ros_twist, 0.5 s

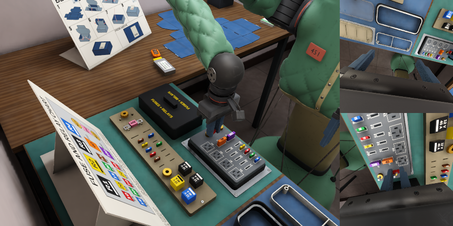R 625 -45 88, 0 -1 -100, 100 -2 0, 18. L 615 283 278, 0 0 -100, 0 -100 0, 110. Camera 1098 324 686, -47 -57 -68, -79 61 3

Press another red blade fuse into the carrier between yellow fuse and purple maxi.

right_twist: {linear: {x: -0.101, y: 0.094, z: -0.047}, angular: {x: 0.00, y: 0.00, z: 0.00}}
right_gripper: {position: 0.010}
left_twist: {linear: {x: 0.000, y: 0.000, z: 0.000}, angular: {x: 0.00, y: 0.00, z: 0.00}}
left_gripper: {position: 0.110}
